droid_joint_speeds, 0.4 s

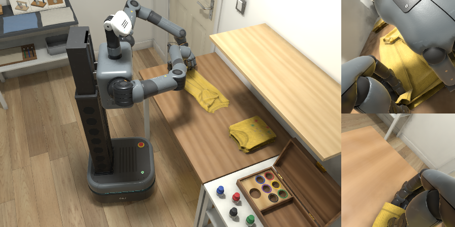R joints 89 -4 -81 70 102 -57 -33, 386 299 19, 6 -14 -99, -46 88 -15, 16, tips 17 31 124, 25 64 125, 6 63 124, -13 57 121. L joints 56 101 -77 107 145 -39 -73, 490 351 19, 7 -12 -99, -49 86 -14, 15, tips 16 -28 124, 25 -60 124, 6 -60 125, -14 -60 121. Torso joints 510. Base. Camera 164 -1277 1300, 9 68 -72, 99 -11 3

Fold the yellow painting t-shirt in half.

[0.02, -0.01, -0.01, -0.01, -0.01, -0.03, 0.02, 0.98, 0.000, 0.011, 0.000, -0.002, -0.016, 0.001, 0.000, -0.015, 0.001, -0.001, -0.015, 0.001, -0.02, 0.01, 0.02, -0.01, 0.09, 0.01, -0.08, 1.00, -0.002, -0.012, 0.001, -0.001, 0.014, 0.000, 0.000, 0.014, 0.000, 0.004, 0.018, 0.000, 0.000, 0.000, 0.000, 0.000]
